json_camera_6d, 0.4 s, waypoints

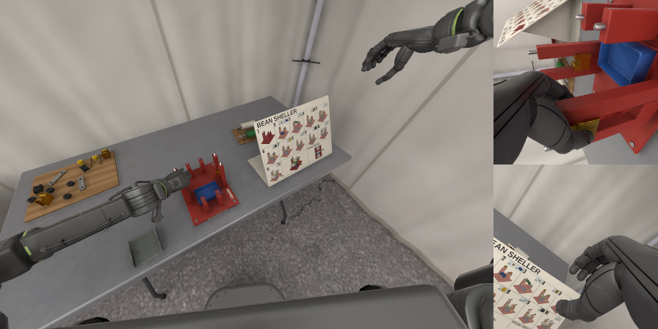R 314 -226 418, -13 41 90, -40 -85 33, 35, tips 12 15 105, 18 63 105, 3 63 105, -11 64 102, -23 65 92. L -250 63 637, -36 -4 93, -88 35 -33, 21, tips 13 -21 105, 17 -54 106, 3 -55 105, -10 -55 102, -23 -51 92. Base. Camera 1406, 0 -64 -77
{"right": {"position": [0.314, -0.226, 0.418], "rotation": [-0.907, 0.321, -0.274, -0.402, -0.853, 0.332], "gripper": 0.035, "thumb": [0.012, 0.015, 0.105], "index": [0.018, 0.063, 0.105], "middle": [0.003, 0.063, 0.105], "ring": [-0.011, 0.064, 0.102], "little": [-0.023, 0.065, 0.092]}, "left": {"position": [-0.250, 0.063, 0.637], "rotation": [0.310, 0.937, 0.160, -0.878, 0.347, -0.330], "gripper": 0.021, "thumb": [0.013, -0.021, 0.105], "index": [0.017, -0.054, 0.106], "middle": [0.003, -0.055, 0.105], "ring": [-0.010, -0.055, 0.102], "little": [-0.023, -0.051, 0.092]}, "base": [0.000, 0.000, 0.000]}

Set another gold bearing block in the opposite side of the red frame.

{"right": {"position": [0.314, -0.226, 0.418], "rotation": [-0.907, 0.321, -0.274, -0.402, -0.853, 0.333], "gripper": 0.035, "thumb": [0.012, 0.015, 0.105], "index": [0.018, 0.063, 0.105], "middle": [0.003, 0.063, 0.105], "ring": [-0.011, 0.064, 0.102], "little": [-0.023, 0.066, 0.092]}, "left": {"position": [-0.249, 0.066, 0.639], "rotation": [0.159, 0.862, 0.482, -0.872, 0.351, -0.341], "gripper": 0.006, "thumb": [0.013, -0.036, 0.101], "index": [0.017, -0.045, 0.103], "middle": [0.003, -0.052, 0.103], "ring": [-0.010, -0.053, 0.102], "little": [-0.023, -0.051, 0.092]}, "base": [0.000, 0.000, 0.000]}
